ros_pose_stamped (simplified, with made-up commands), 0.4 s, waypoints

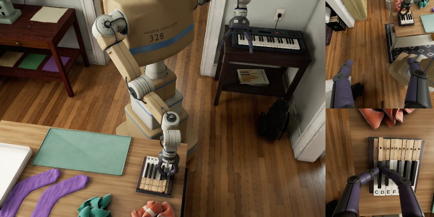R 519 -310 57, 8 -15 -99, -75 -67 4, 2, tips 0 -9 145, 0 10 146. L 340 234 400, 42 -40 -82, -74 -67 -5, 126, tips 0 75 146, 0 -74 147. Base. Camera 946 -661 1149, -52 40 -76, 60 80 0
right_pose: {position: {x: 0.5191, y: -0.3099, z: 0.0573}, orientation: {x: 0.910, y: -0.406, z: 0.069, w: 0.051}}
right_gripper: {position: 0.0021}
right_thumb: {thumb_x: 0.0000, thumb_y: -0.0086, thumb_z: 0.1451}
right_index: {index_x: 0.0000, index_y: 0.0101, index_z: 0.1461}
left_pose: {position: {x: 0.3395, y: 0.2339, z: 0.3997}, orientation: {x: 0.869, y: -0.391, z: 0.285, w: 0.102}}
left_gripper: {position: 0.1261}
left_thumb: {thumb_x: 0.0000, thumb_y: 0.0746, thumb_z: 0.1460}
left_index: {index_x: 0.0000, index_y: -0.0741, index_z: 0.1465}
base: {forward: 0.0000, left: 0.0000, turn_left: 0.000}

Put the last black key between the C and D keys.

right_pose: {position: {x: 0.5193, y: -0.3106, z: 0.0565}, orientation: {x: 0.911, y: -0.406, z: 0.055, w: 0.043}}
right_gripper: {position: 0.0000}
right_thumb: {thumb_x: 0.0000, thumb_y: 0.0157, thumb_z: 0.1303}
right_index: {index_x: 0.0000, index_y: -0.0259, index_z: 0.1231}
left_pose: {position: {x: 0.3399, y: 0.2338, z: 0.3998}, orientation: {x: 0.869, y: -0.391, z: 0.286, w: 0.103}}
base: {forward: 0.0001, left: 0.0000, turn_left: 0.000}
